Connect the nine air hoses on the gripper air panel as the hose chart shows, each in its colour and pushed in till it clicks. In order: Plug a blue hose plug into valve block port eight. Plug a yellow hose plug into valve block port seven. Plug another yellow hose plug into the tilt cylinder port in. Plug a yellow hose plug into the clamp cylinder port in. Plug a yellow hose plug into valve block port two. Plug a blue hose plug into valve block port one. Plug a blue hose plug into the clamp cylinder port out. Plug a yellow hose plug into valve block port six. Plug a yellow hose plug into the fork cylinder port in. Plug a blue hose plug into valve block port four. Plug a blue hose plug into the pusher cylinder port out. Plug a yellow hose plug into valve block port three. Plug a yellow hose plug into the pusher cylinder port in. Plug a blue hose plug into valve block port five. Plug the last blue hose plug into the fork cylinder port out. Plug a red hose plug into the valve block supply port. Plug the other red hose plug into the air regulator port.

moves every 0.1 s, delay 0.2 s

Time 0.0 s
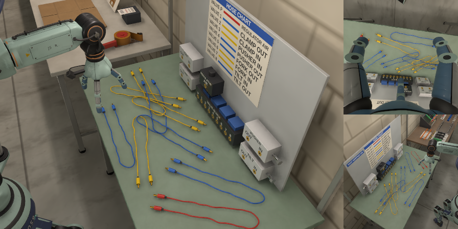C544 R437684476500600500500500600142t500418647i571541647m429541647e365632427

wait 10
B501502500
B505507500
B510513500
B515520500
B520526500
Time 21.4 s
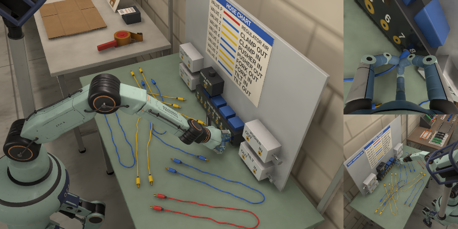C544 R553763489563566541566482427002t500489633i504502629m490505634e443671459

hold
hold
R504499503t500510494i495498497m513493491
R501499502t500504497i501501500m506497495
R500500502t500497499i508505503m498502498
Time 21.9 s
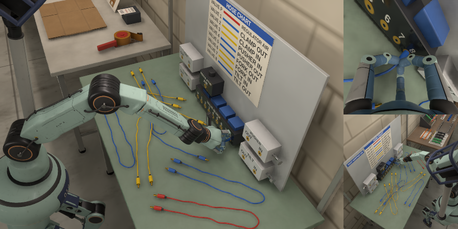C544 R553763489563566541566482427002t500489633i504502629m490505634e444671459

R500499502t500494499i511506503m495503499
R498497501t500493500m494504499
R495495499i507504502m495503500
R492490497t500499500i502502501m498501500
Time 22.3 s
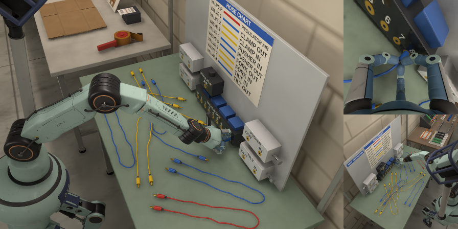C544 R553763490564565541566482427012t500486632i511506631m488507632e443671459

R490484496t500498500i502502501m498501501
R485476494499501500500m499501500
R481469492499503500500
R477465490499509499500i501500500
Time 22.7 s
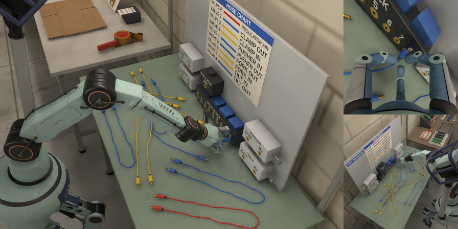C544 R550757488564565540565481427020t500482632i515509633m484509633e440666459

R474466489499516500500
R475476490498522502500
R479489491497525503500
R481501493496525505500
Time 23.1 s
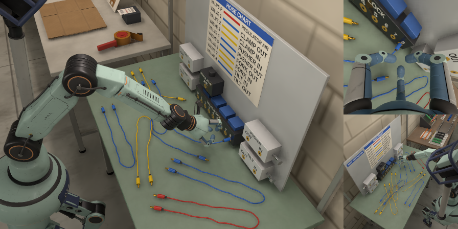C544 R540743484570565528552480417022t500481633i516509633m484510632e428652459

R482509493496524505500
R483516494495523507500
R485520495495521508500
R486528495495519509500
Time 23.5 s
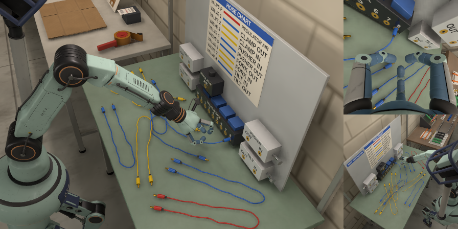C544 R532743479571571499520478405022t500481633i516509633m484510632e420646463

R488533495495517509500
R493535495496513508500
R499531496497507506500
R502525497498503504500
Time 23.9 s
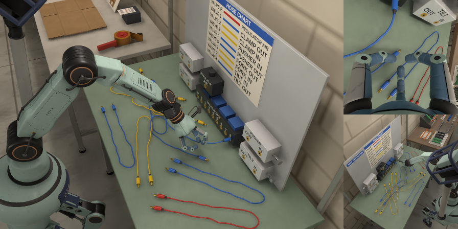C544 R526756476558578477498473404022t500481633i516509633m484510632e425651469

R503518498499502502500
R503511498500501501500
R502507499500500501500
hold
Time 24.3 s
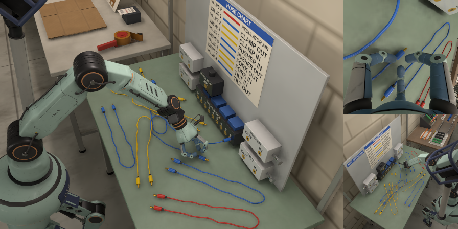C544 R527766475552581472494471405022t500481633i516509633m484510632e431658471

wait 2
R500501500
R500503500
R501504500
R501505500
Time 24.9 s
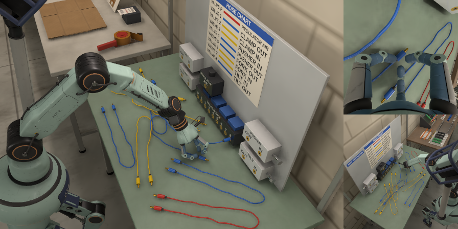C544 R527767475552581472494471405022t500481633i516509633m484510632e433659472

R501505499
R501505499
R501505500
R500506500
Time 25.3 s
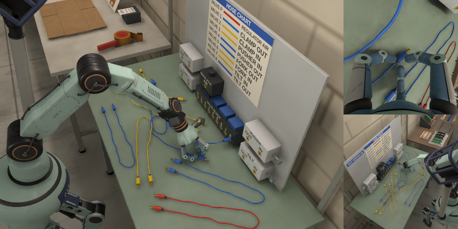C544 R527769475552581472494470405022t500481633i516509633m484510632e434660472

R500506500
R500506500
R500500500
hold
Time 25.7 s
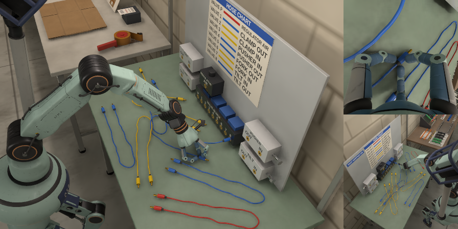C544 R528772475552581472494470405022t500481632i516509633m484510632e435662472

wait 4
Rt500501500i499499500m501499500
R500501500t500505500i495498500m504497500
R500502500
Rt500505500i495498500m504498500
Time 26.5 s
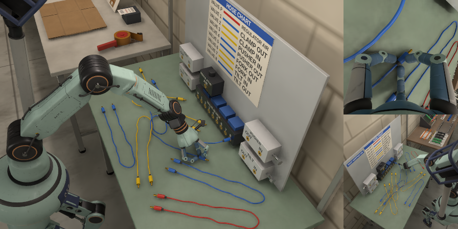C544 R528772474552581472495471405022t500481633i516509633m484510632e435662472

R500502500t500504500i500499500m504498500
Rt500504500m500501500
Rt500504500m500500499
Rt500500499i496498498m502498498
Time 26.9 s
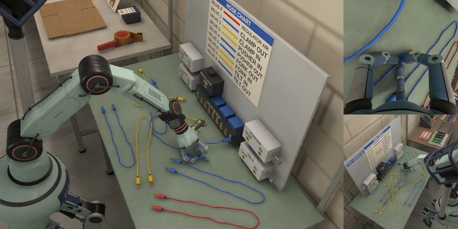C544 R527772474552581472494471405013t500487632i513508633m487507633e435662472

Rt500502498i493496496m505496497
hold
Ri494497497m505498497
Rt500503498i497498499
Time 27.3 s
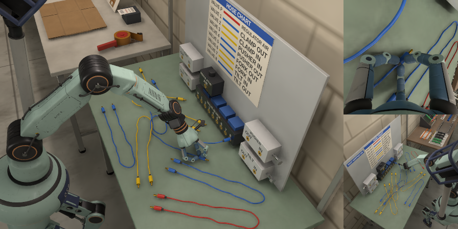C544 R527772475552581472494470405013t500488633i514508633m487507632e435662472

Ri498499500
hold
hold
hold
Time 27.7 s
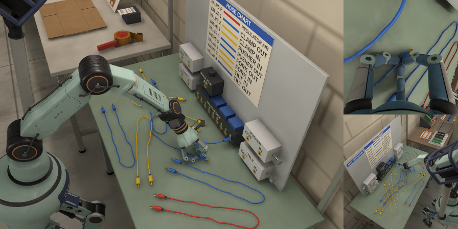C544 R527772475552581472494470405010t500488633i511506630m488507632e435662472

R501501499t500503497i499500501m504497498
R500499499
R500497499498500497500
R500495500496500493500i498499500m504496497
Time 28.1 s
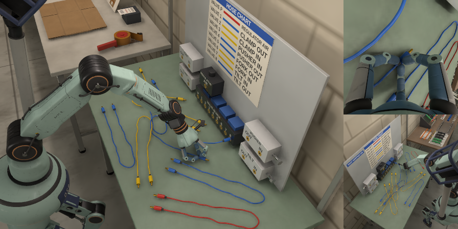C544 R527772475552581472495470405009t500488632i511506631m489507632e435662472

R500493501494500489500t500504498i496498499m504496497
R500489500493499487500t500504498m505495497
R500483500496499490500t500505497i496498498m505495496
R501476498500498495500t500504498i495497496m506496496
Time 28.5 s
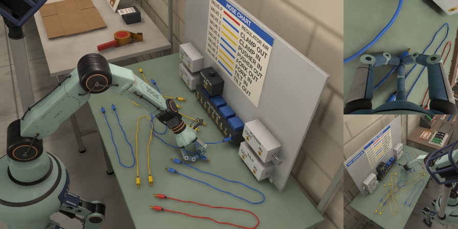C544 R528770474557576469492467406008t500489631i511506632m490507632e434661473

R503471492502494498500
R505469486502489501500
R509473480502482503500t500504498i498498499m506495496
R513480477501476504500t500505497i497498499m507495495
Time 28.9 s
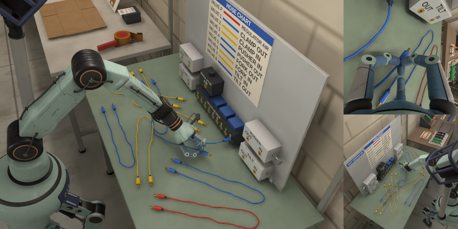C544 R528762474567567468491465407004t500490631i507505630m491506632e429656471

R517489477500474503500t500506496i496498498m508494494
R520496479500473503500t500506497i497498499m507495495
R517503484500478502500t500506496i496498498m508494494
R516504489500484500500t500507496i495497497m509493493
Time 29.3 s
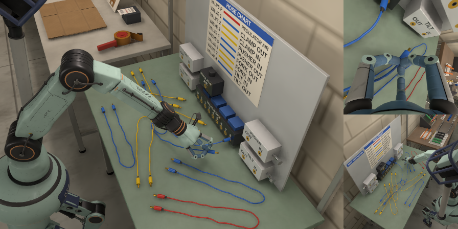C544 R534751465571570492524466409003t500490632i506503629m491506632e425650461

R516505493500486499500t500506496i497498498m508494494
R521510494500486498500t500505497i498498499m507495495
R527517495500486497500
R529519498500489497500t500506497
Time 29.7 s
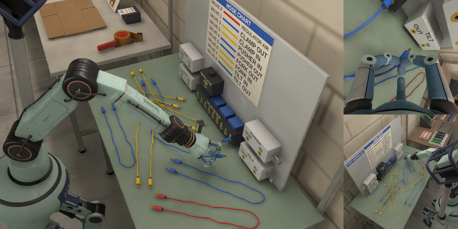C544 R540753460569572510547466418002t500490632i505503629m491506632e430654454

R527518502500493498500t500507496i496498498m508494494
R521515504500497498500t500507495i495497497m509493493
R515511504501499498500t500508495m510493492
R510507503t500506496i496497498m508494494
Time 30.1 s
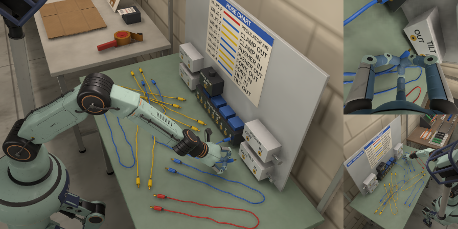C544 R552760459568570522560464429002t500491633i505504629m491507633e439665451

R506504503i497498498
R503502502
hold
hold
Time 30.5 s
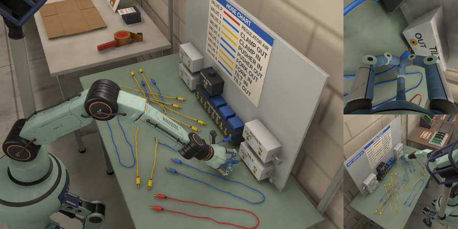C544 R557764461569568524560464429002t500491633i505504630m491507633e443671451

R500500499500499500500
R501498501500498499500i498498499m507494495
R501497502500497499500t500505497m507495495
R501496503500497499500
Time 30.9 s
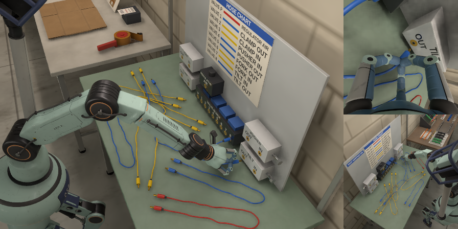C544 R557764461569568524561463429002t500491633i505504630m491507633e443671451

R501495503501497498500
R501495504501496498500
R501496503500496499500m506495495
R502497503500496499500
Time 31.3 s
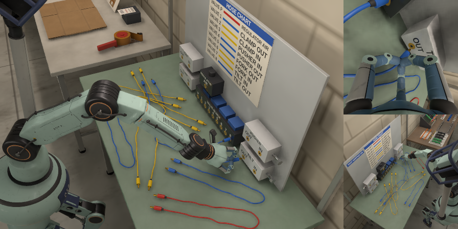C544 R558762463570566528563462432002t500491633i505504630m491507633e443671450

R503499501
R503502500
R504504499
R504504499
